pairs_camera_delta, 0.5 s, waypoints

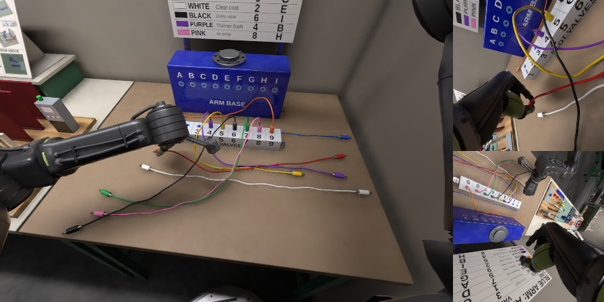R 74 -392 384, -10 -21 97, -68 72 9, 15, tips 15 26 124, 15 68 125, 6 44 74, -10 40 66, -21 39 60. L -180 -8 581, -47 57 68, -6 75 -66, 3, tips 10 -30 125, 17 -52 126, 6 -45 62, -10 -43 56, -22 -42 51. Base. Head -8 49. Camera 505, 0 -66 -75

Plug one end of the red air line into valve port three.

R: rotation rx=+0.0 ry=+0.0 rz=-0.1 grip=-1 thumb thumb_x=+0 thumb_y=+0 thumb_z=+0 index index_x=+0 index_y=-1 index_z=+0 middle middle_x=+0 middle_y=+0 middle_z=+0 ring ring_x=+0 ring_y=+0 ring_z=+0 little little_x=+0 little_y=+0 little_z=+0 | L: position x=+25 y=-37 z=+15 rotation rx=-1.7 ry=+16.7 rz=-13.6 grip=-3 thumb thumb_x=+5 thumb_y=-18 thumb_z=-5 index index_x=+2 index_y=+15 index_z=-6 middle middle_x=+0 middle_y=+0 middle_z=+0 ring ring_x=+0 ring_y=+0 ring_z=+0 little little_x=+1 little_y=+1 little_z=+1 | base forward=+0 left=+0 turn_left=+0.0
